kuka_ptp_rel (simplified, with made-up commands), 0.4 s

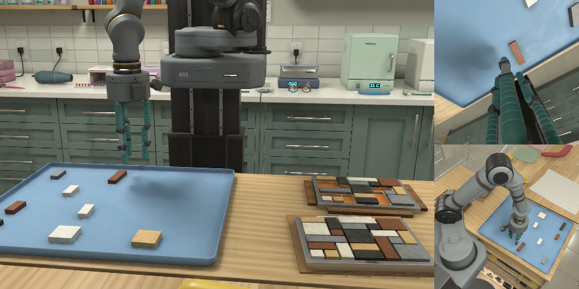R joints -51 100 40 123 -5 20 -62, 364 -115 72, 0 0 -100, 15 -99 0, 45. Torso joints 865. Base. Camera 1324 215 406, -95 -12 -30, -12 99 0

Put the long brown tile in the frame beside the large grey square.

PTP_REL {A1 5.13, A2 -0.11, A3 5.40, A4 -5.27, A5 1.56, A6 -0.48, A7 6.05}
